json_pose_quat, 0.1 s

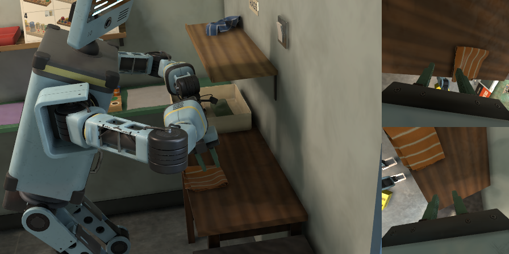R 434 -190 148, 28 0 -96, 96 -11 28, 33. L 435 75 96, 10 -21 -97, 0 -98 21, 52. Base. Camera 252 -1578 994, 8 89 -45, 99 -13 -8
{"right": {"position": [0.434, -0.190, 0.148], "rotation": [0.093, 0.738, 0.661, 0.105], "gripper": 0.033}, "left": {"position": [0.435, 0.075, 0.096], "rotation": [0.107, 0.993, 0.006, 0.049], "gripper": 0.052}, "base": [0.000, 0.000, 0.000]}

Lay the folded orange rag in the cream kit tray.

{"right": {"position": [0.442, -0.229, 0.158], "rotation": [0.088, 0.771, 0.621, 0.106]}, "left": {"position": [0.438, 0.044, 0.081], "rotation": [0.063, 0.998, 0.003, 0.029]}}
